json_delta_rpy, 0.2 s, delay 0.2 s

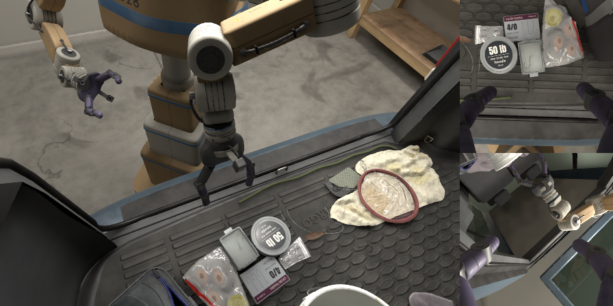R 331 -18 276, 36 88 31, -84 16 52, 85, tips 0 -51 146, 0 50 147. L 450 366 250, 25 26 -94, 76 -65 2, 92, tips 0 54 146, 0 -54 147. Camera 726 440 800, -55 -16 -82, -36 93 6

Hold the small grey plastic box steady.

{"right": {"position": {"x": 0.6, "y": 1.5, "z": -1.2}, "rotation": {"roll": -1.3, "pitch": -3.7, "yaw": -2.8}}, "left": {"position": {"x": 1.0, "y": 0.9, "z": -1.9}, "rotation": {"roll": 2.0, "pitch": -1.3, "yaw": 0.8}}}
